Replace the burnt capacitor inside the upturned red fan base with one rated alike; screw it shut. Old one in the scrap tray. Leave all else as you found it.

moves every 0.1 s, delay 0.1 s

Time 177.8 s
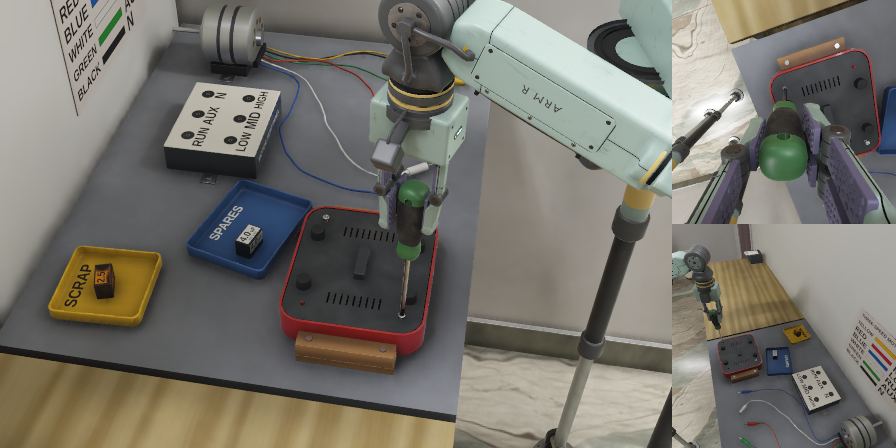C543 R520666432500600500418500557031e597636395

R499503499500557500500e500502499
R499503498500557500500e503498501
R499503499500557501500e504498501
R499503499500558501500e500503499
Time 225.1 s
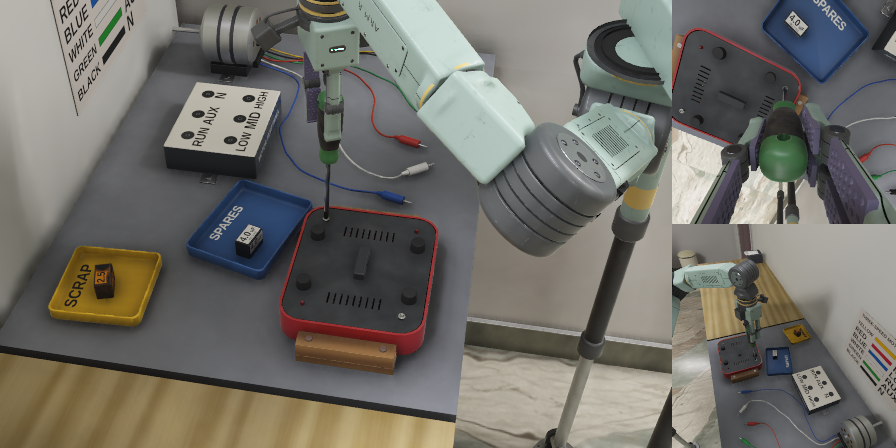C543 R497666474500600500483500599031e547636406

R499503498500558500500e503499499
R498503499500558500500e499503499
R498503499500557500500e498503500
R498503500500556500500e500500500
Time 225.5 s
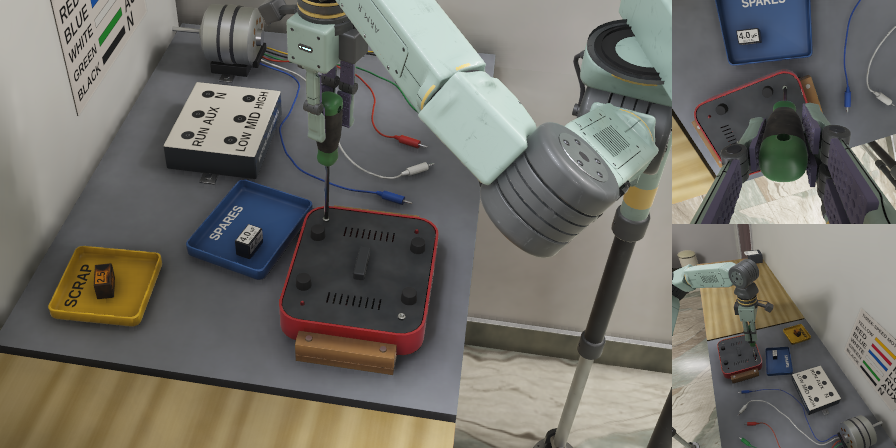C543 R497666474500600500552500585031e547636406

R498503500500557500500e500500500
R498503500500557500500e498502500
R498503501500558500500e498502500
R498503501500557500500e498502500
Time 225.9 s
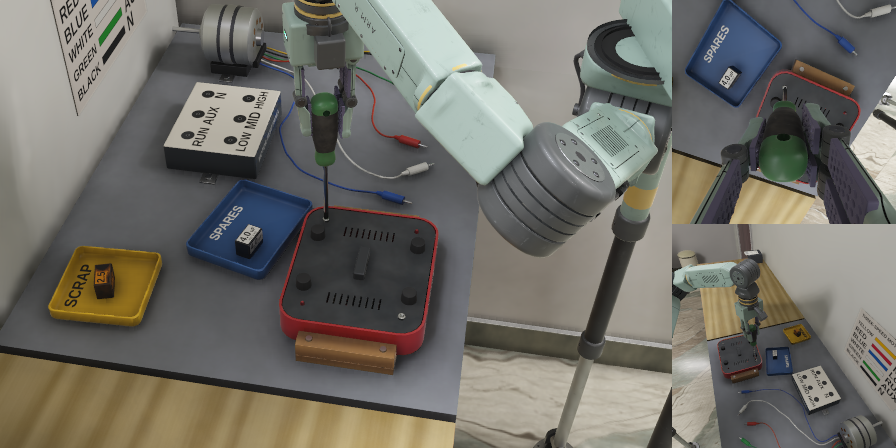C543 R496666474500600500599500511031e547636406

R498503501500557500500e498502500
R499503501500558500500e498502500
R499503502500557501500e498503500
R500503502500558501500e499502500
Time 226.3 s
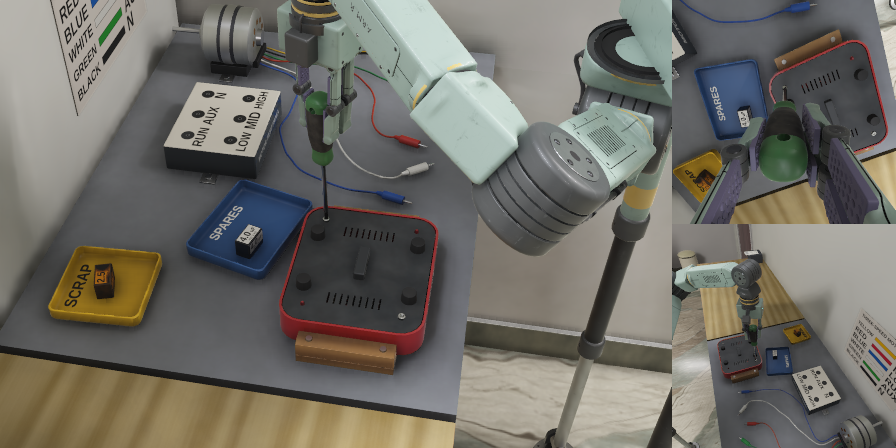C543 R495666474501600500576500435031e546636406

R500503501500553500500e503496500
R500503501501534500500e505495499
hold
hold
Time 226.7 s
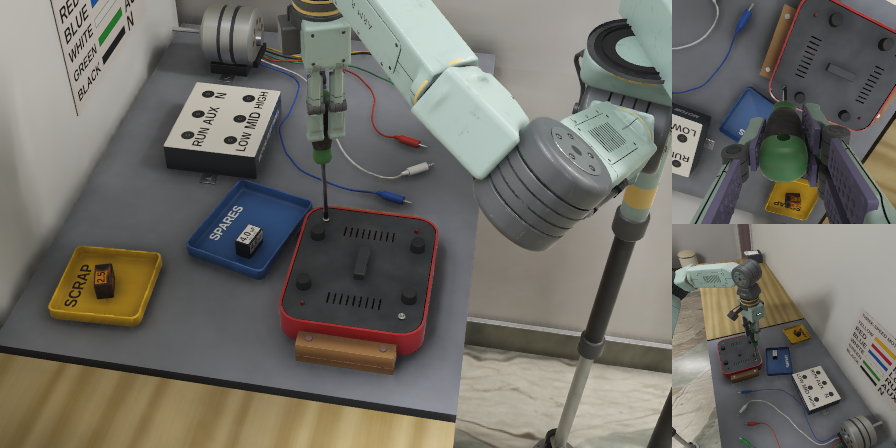C543 R496666475500600500518500402031e546635407

R499503500500501500500
hold
R499501500500498500500
R500499500500492500500
